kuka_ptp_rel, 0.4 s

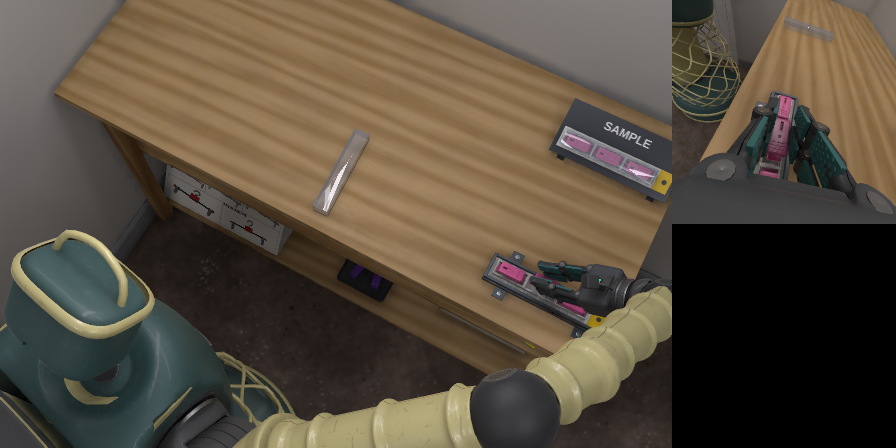R joints 140 33 -6 85 22 -83 46, 721 -413 83, -18 79 -59, 97 22 0, 22. Torso joints 491. Camera 123 -471 1567, 26 27 -93, 67 -74 -3

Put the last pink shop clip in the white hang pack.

PTP_REL {A1 -0.97, A2 0.18, A3 0.29, A4 0.01, A5 0.00, A6 0.67, A7 -0.54}
GRIP(0.0)
